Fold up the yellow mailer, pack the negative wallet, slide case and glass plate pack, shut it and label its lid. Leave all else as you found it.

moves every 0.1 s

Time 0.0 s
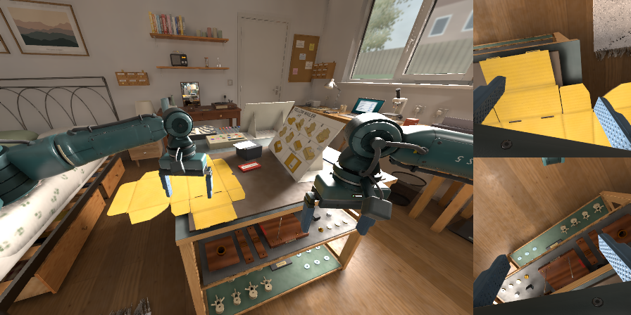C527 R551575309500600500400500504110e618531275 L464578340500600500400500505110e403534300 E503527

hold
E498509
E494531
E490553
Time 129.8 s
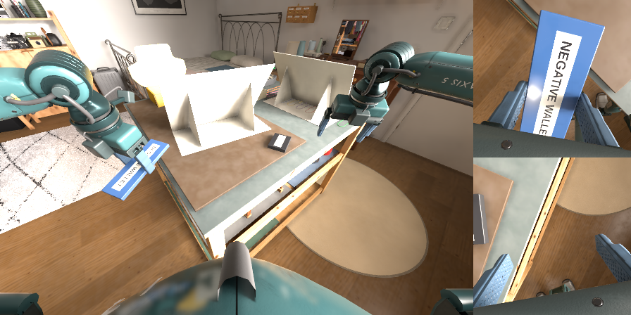C542 R576571356506597522596500470102e615521281 L435570317503598519595503468059e373529266 E500542

R448500542499510500500 L443492462504481497500
R449500541499509500500 L444493463504482498500
R451501539500509500500 L446494464504484498500
R457512534500506500500 L448493466503488499500
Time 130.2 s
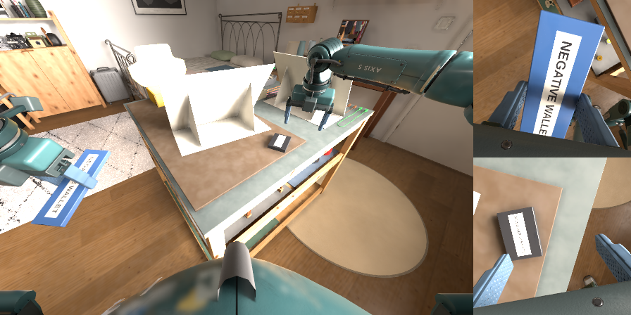C542 R553572373509598518590500457102e591520300 L411567301501596527600500494059e365539233 E500542

R465524528500503500500 L452493468501494500500e506527449
R480536517 L456494470499498500500
R493540506501501500500 L461496474e509516463
R500527501 L476497484e506505477
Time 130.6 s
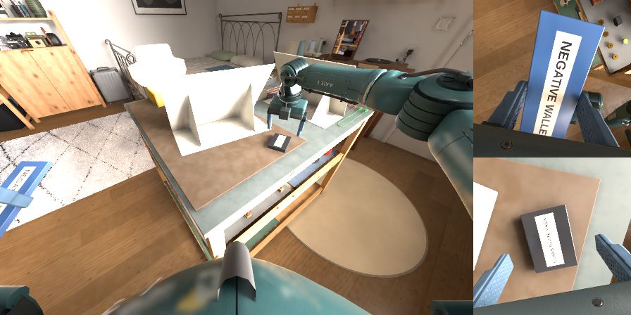C542 R544586381510598518589499454102e578527307 L392564289501596528600500499059e368549213 E500542

Le502499492
R500500501 L499500500
hold
hold
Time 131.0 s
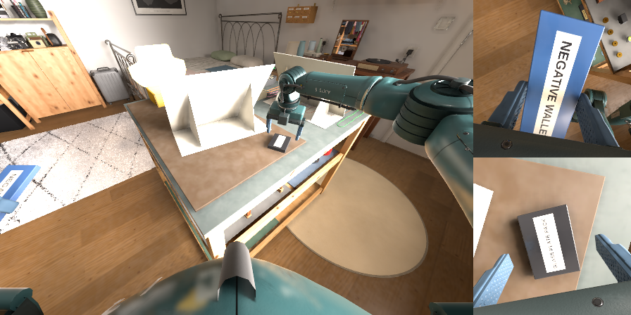C542 R544588381510598518589500454102e579528307 L390565287500596527600500499059e369549211 E500542

hold
R500510502500500500496
R500520504
R500523503
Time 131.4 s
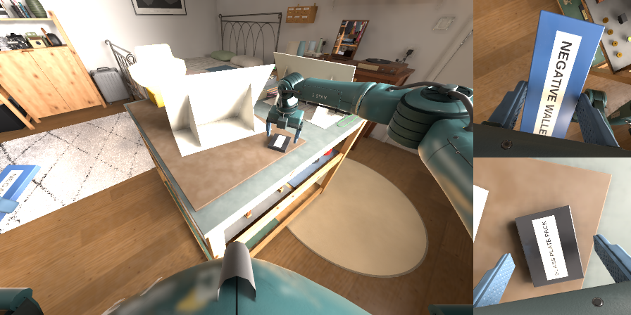C542 R544594382510598518589500454098e578531308 L390565287500596527600500499059e369549211 E500542

R500519501500500500486
R501514500
R501509500
R500505500
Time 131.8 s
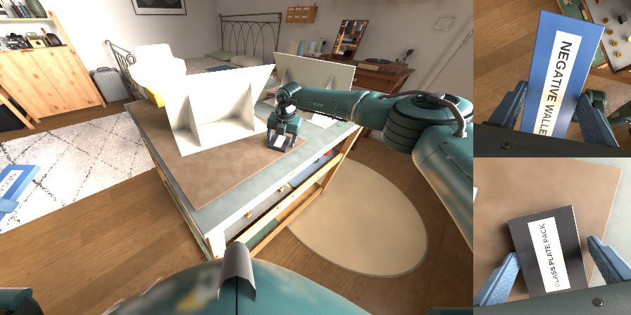C542 R544599382510598518589500454084e577534308 L390565287500596527600500499059e369549211 E500542

hold
hold
R500500500500500500481
hold
hold
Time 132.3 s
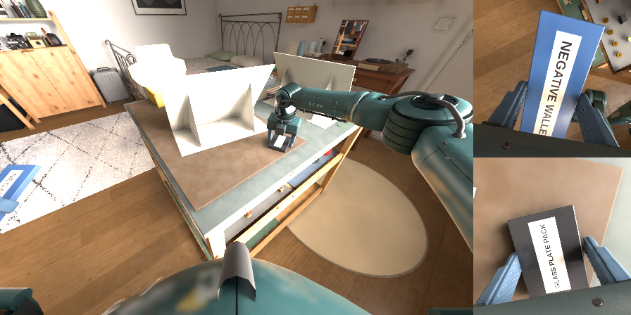C542 R544599382510598518589500454072e577534308 L390565287500596527600500499059e369549211 E500542

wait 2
R500500500500500500492
hold
R500498500
R500494500
R500486500
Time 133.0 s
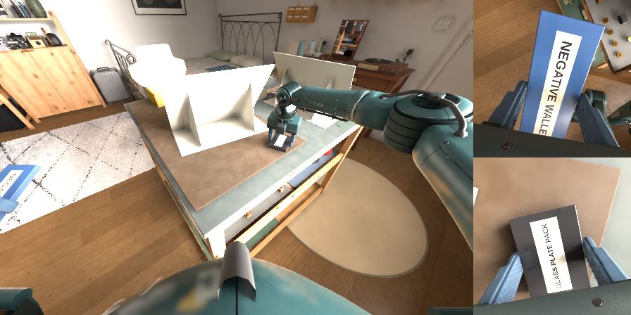C542 R544598382510598518589500454071e577534308 L390565287500596527600500499059e369549211 E500542

R500480500
R500485500
R500494500
hold
hold
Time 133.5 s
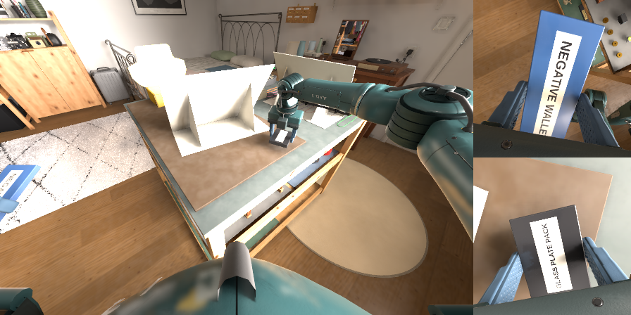C542 R544593382510598518589500454071e577531308 L390565287500596527600500499059e369549211 E500542

R500479500
R501459498
R506451491501499500500
R513456481500498500500e523473486
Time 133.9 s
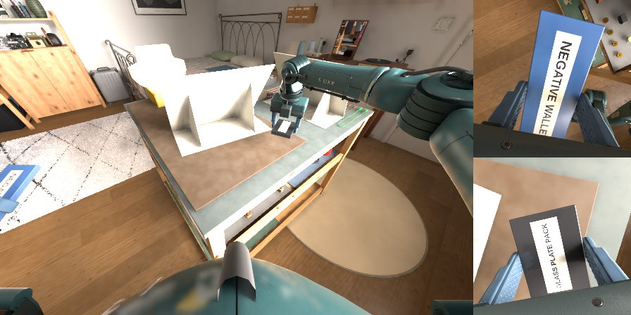C542 R545579380510598519589500455071e580524306 L390565287500596527600500499059e369549211 E500542

R523469467500495500500
R530484454501492500500
R535493447501491500500
R537496445500490500500
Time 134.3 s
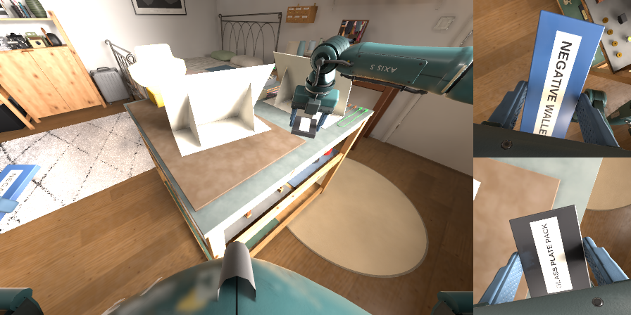C542 R557570362508597522593501464071e602518293 L390564287500596527600500499059e368549211 E500542

R538496444500490500500
R538496442501490500500
R538497442501490500500
R539497442500490499500
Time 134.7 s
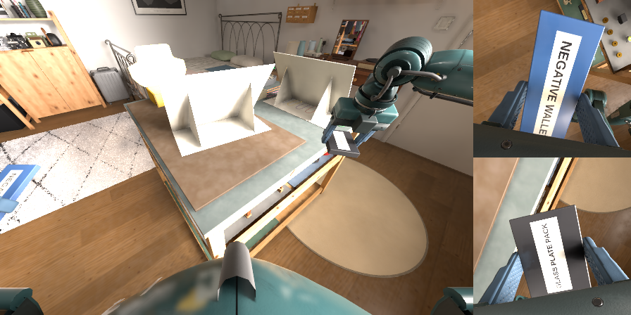C542 R574568338504597525598501479071e624523269 L390564287500596527600500499059e369549211 E500542

R538497443500490499500
R537497444501490499500
R536497446501491499500
R536497447500491500500
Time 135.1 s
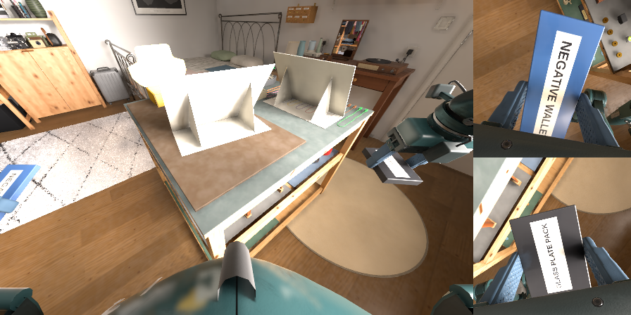C542 R590566313502596528600500493071e634536241 L390564287500596527600500499059e368549211 E500542

R534497450499494500500e500540446
R532497452499497500500e495539452
R529498456e491532458
R526499461e489519462
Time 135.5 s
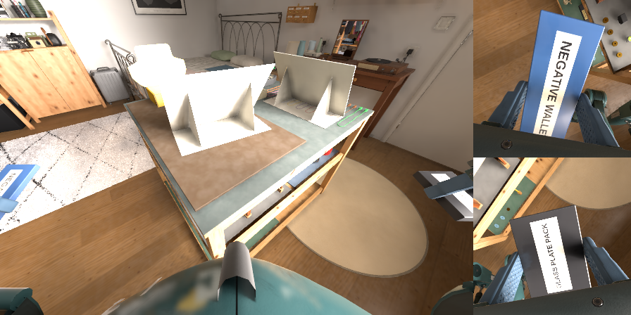C542 R604565293499596528600501500071e632552219 L390564287500596527600500499059e368549211 E500542

R516499477e493508476
R506499492
hold
hold
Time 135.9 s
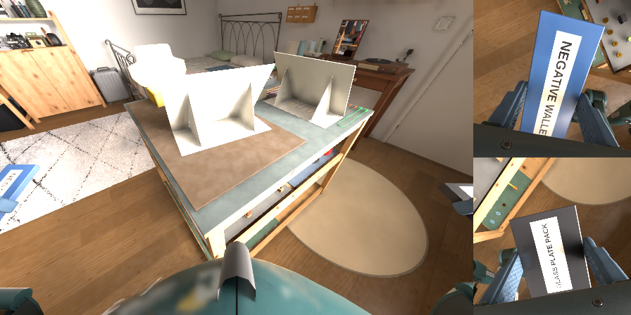C542 R609564287500596527600500500071e630554213 L390564287500596527600500499059e368549211 E500542

R500500500
B499500497
B497501493
B494503488
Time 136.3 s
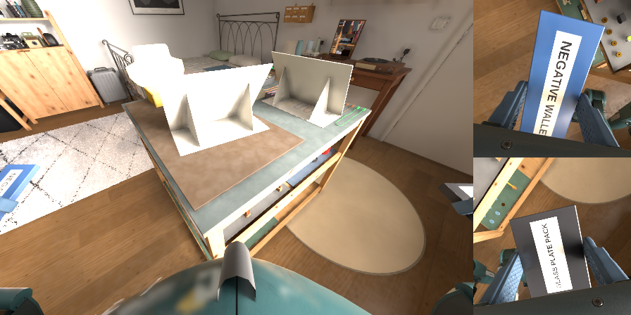C542 R609565287500596527600500500071e630554214 L390564287500596527600500499059e369549211 E500542

B491504483
B489504478
B487505473
B484506469
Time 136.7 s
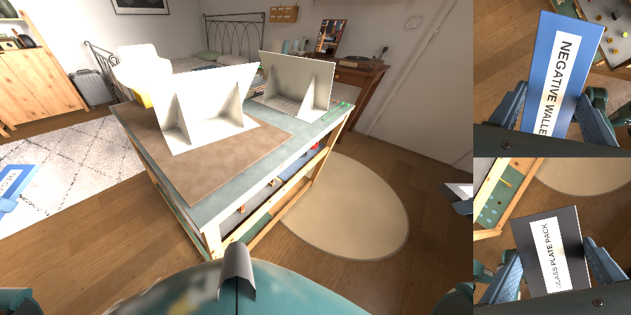C542 R609565287500596527600501500071e631554215 L390564287500596527600500499059e369549211 E500542

B482507464
B480508459
B478509455
B476510451
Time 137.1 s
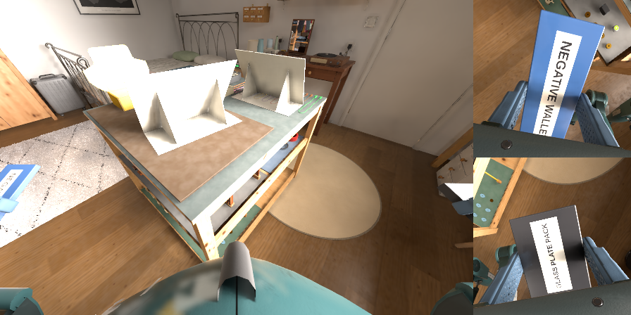C542 R609564287500596527600501500071e631554217 L390564287500596527600500499059e369549210 E500542

B474511447
B472512444
B470513440
B469514436
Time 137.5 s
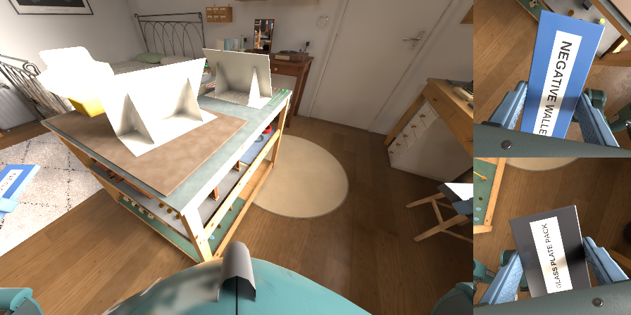C542 R609564287500596527600501500071e631554218 L390564287500596527600500499059e369549210 E500542

B468514433
B466515429
B464515427
B463516425
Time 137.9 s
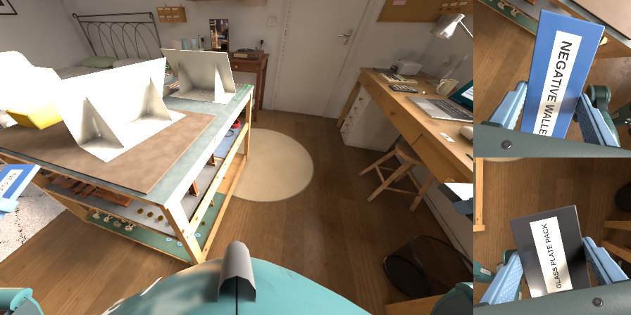C542 R609564287500596528600501500071e631554219 L390564287500596527600500499059e369549210 E500542

B463517423
B462518420
B460518418
B460518417
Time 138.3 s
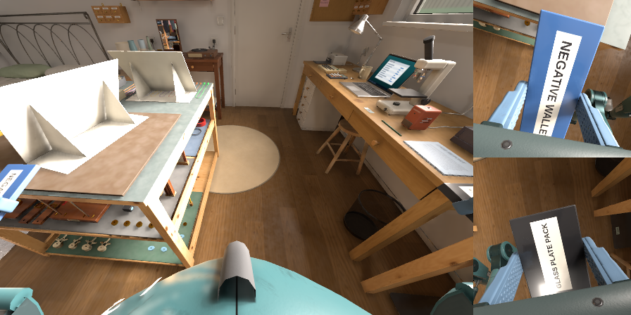C542 R609564287500596528600501500071e631554219 L390564287500596527600500499059e369549210 E500542

B460518416
B459519415
B458519415
B459519415
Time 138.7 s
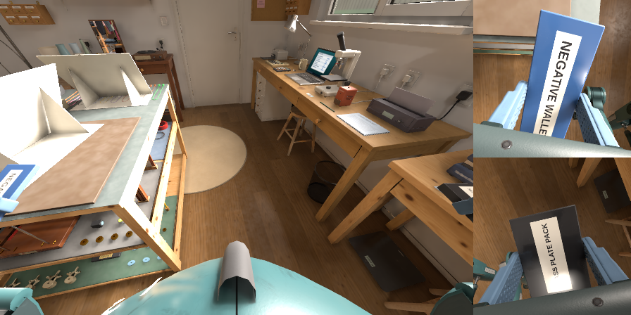C542 R609564287499596528600501500071e631554220 L390564287500596527600500499059e370549210 E500542

B459518415
B459518415
B459518416
B459519416
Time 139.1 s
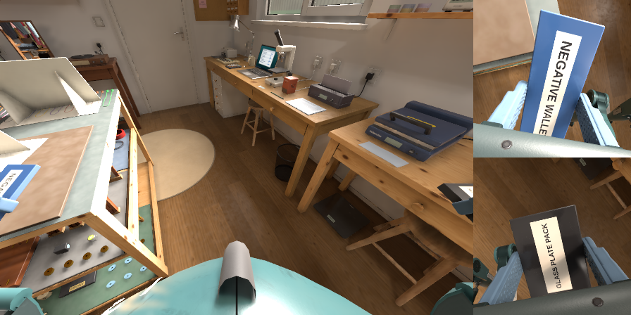C542 R609564287499596528600501500071e631554219 L390564287500596527600500499059e370549210 E500542

B460519417
B461518419
B462517421
B463516422
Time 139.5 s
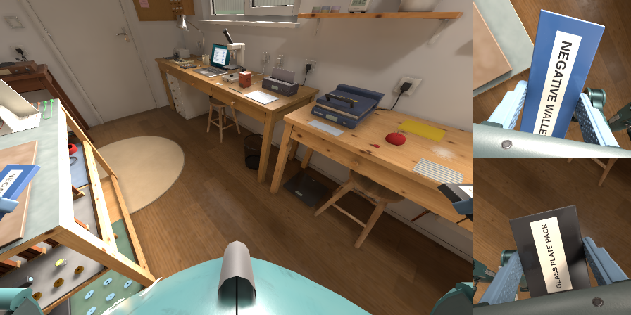C542 R609564287500596528600501500071e631554219 L390564287500596527600500499059e369549210 E500542

B464516425
B465516428
B466515431
B467514433
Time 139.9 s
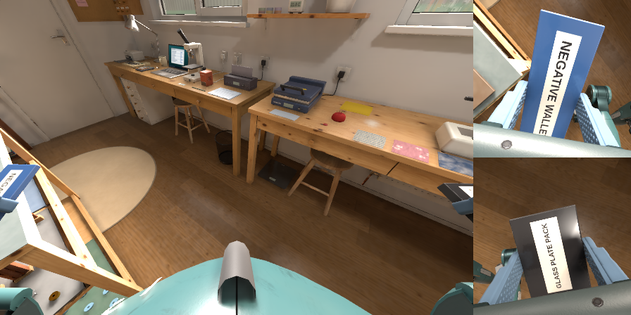C542 R609564287500596528600501500071e631554218 L390564287500596527600500499059e369549210 E500542

B469513437
B471512440
B473512444
B474511447
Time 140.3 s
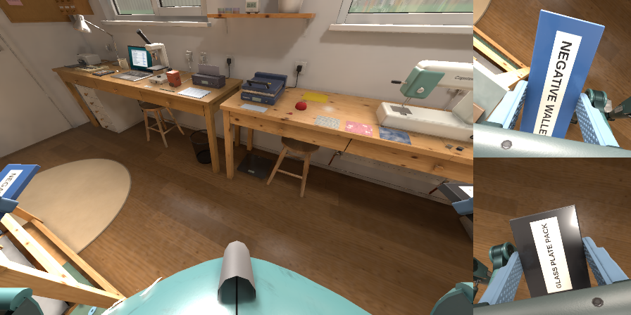C542 R609564287500596528600501500071e631554217 L390564287500596527600500499059e369549210 E500542

B476510452
B478509456
B481508461
B483506465
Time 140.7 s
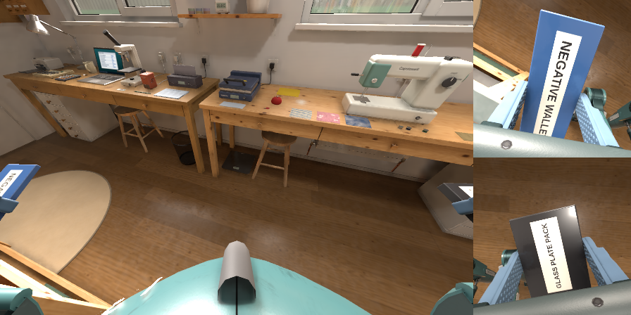C542 R609564287500596528600500500071e631554216 L390564287500596527600500499059e369549211 E500542

B485505470
B487505474
B490504479
B492503484
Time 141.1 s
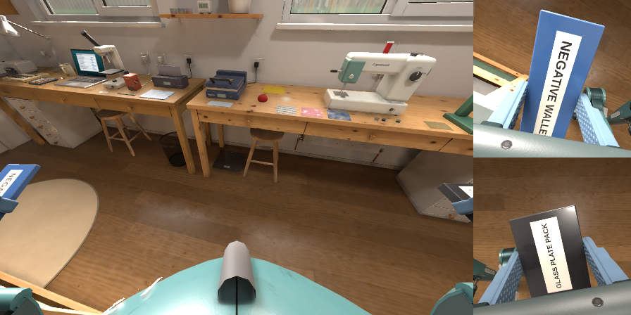C542 R609564287500596528600500500071e631554214 L390564287500596527600500499059e369549211 E500542

B495502489
B497501494
hold
hold
hold
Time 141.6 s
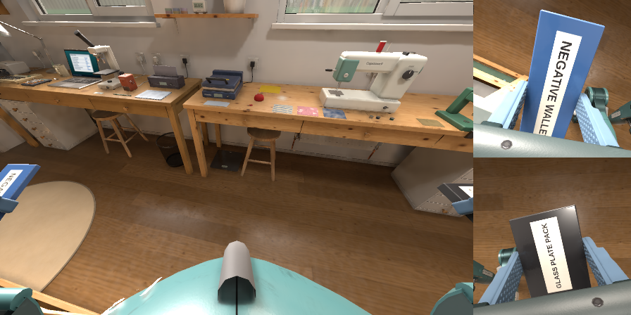C542 R609564287500596527600500500071e630554213 L390564287500596527600500499059e368549211 E500542

B498500500
B495501499
B492502499
B489503500
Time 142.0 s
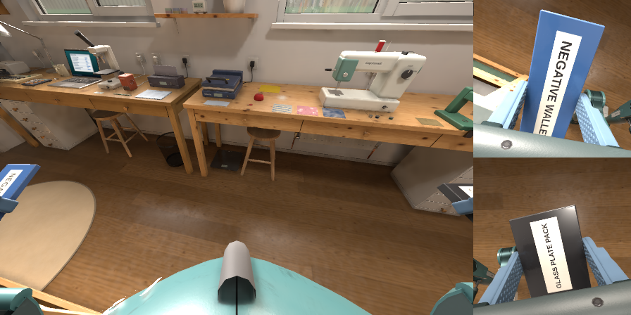C542 R609564287500596527600500500071e630554213 L390564287500596527600500499059e368549211 E500542

B485503500
B482504499
B479505499
B476506499
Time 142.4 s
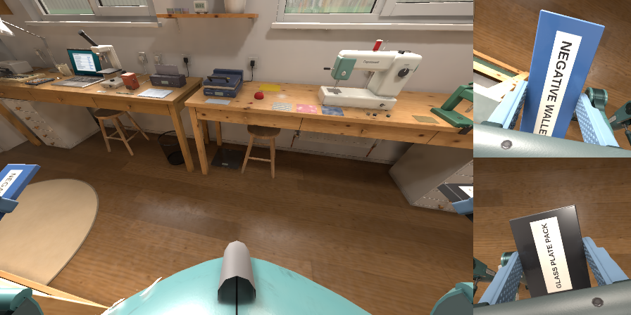C542 R609565287500596527600501500071e630554213 L390564287500596527600500499059e368549211 E500542

B472506499
B469506499
B466507499
B463508498
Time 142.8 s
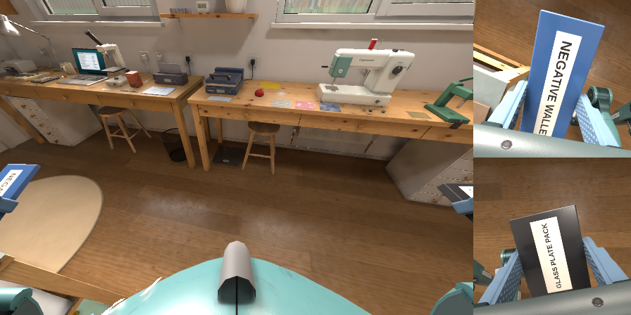C542 R609565287500596527600501500071e630554213 L390564287500596527600500499059e368549211 E500542

B461509498
B458510499
B455510499
B452510498
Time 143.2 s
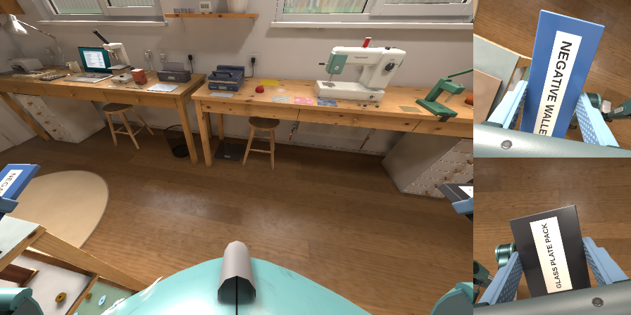C542 R609564287500596527600500500071e630554213 L390564287500596527600500499059e369549211 E500542

B450511498
B448512498
B445512498
B442513498
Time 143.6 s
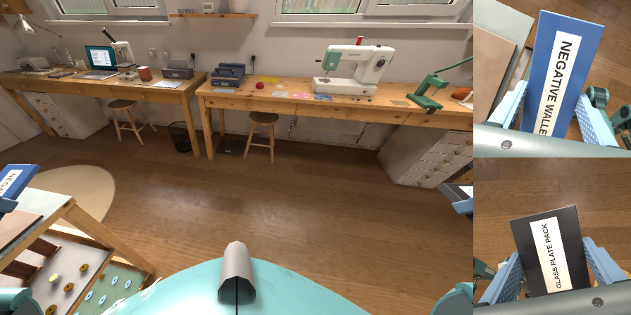C542 R609564287500596527600500500071e630554213 L390564287500596527600500499059e369549211 E500542

B440513498
B439514497
B437514497
B435514498
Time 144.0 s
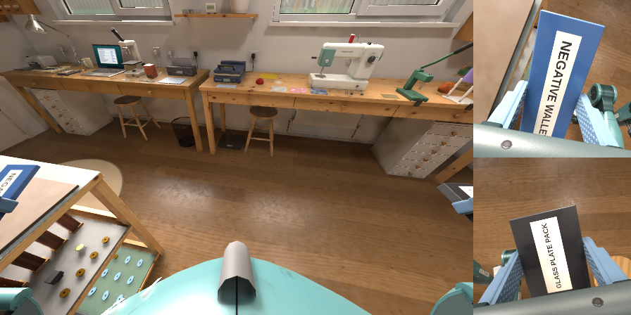C542 R609565287500596527600500500071e630554213 L390564287500596527600500499059e368549211 E500542

B434515498
B432515497
B431515497
B430516498
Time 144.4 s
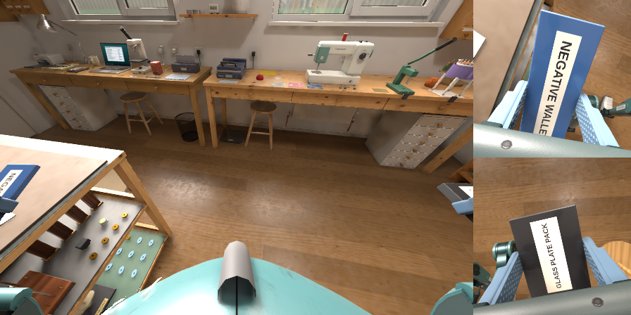C542 R609564287500596527600500500071e630554213 L390564287500596527600500499059e368549211 E500542

B429516498
B428516497
B428516497
B427516497
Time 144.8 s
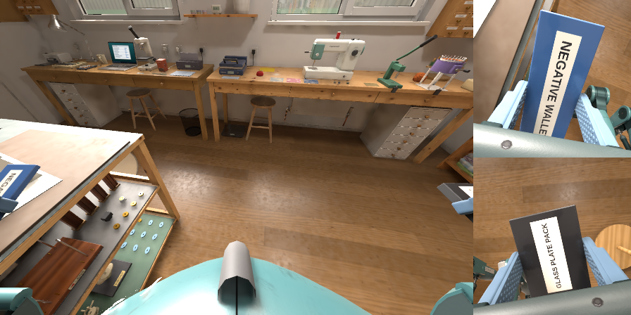C542 R609565287500596527600501500071e630554213 L390564287500596527600500499059e368549211 E500542

B427516497
B426517497
B426517497
B426516498
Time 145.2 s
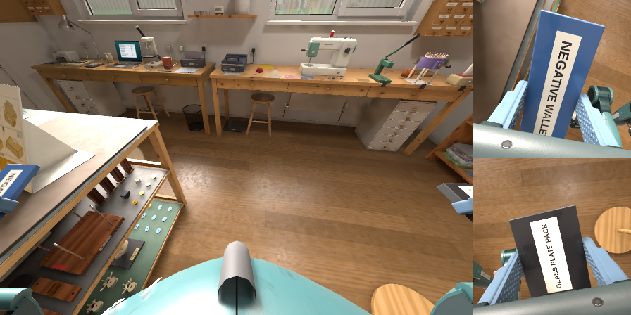C542 R609564287500596527600500500071e630554213 L390564287500596527600500499059e369549212 E500542

B426516498
B427516497
B427516497
B428516497
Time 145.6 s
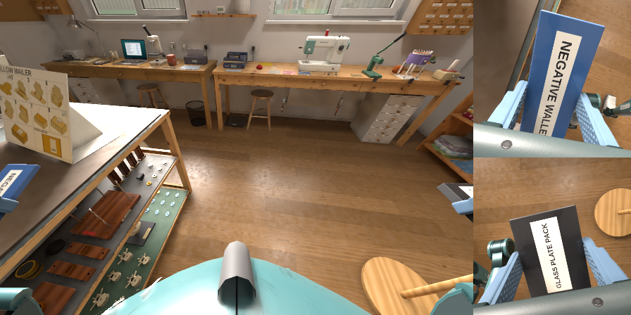C542 R609564287500596527600500500071e630554213 L390564287500596527600500499059e369549211 E500542

B430516497
B431516497
B431515498
B432515498
